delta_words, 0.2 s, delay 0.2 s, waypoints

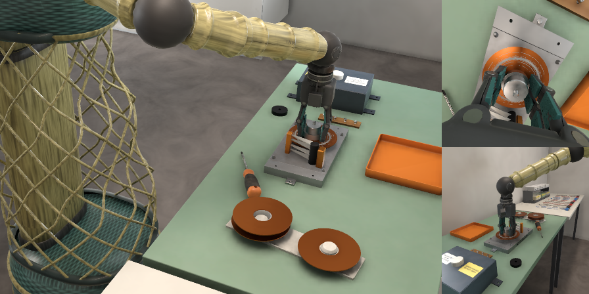R 267 823 1369, 0 100 0, 95 0 -31, 47. Camera 1701, 2 54 84, 100 -3 0

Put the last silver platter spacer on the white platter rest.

R up 23 tipaway 0 close 8
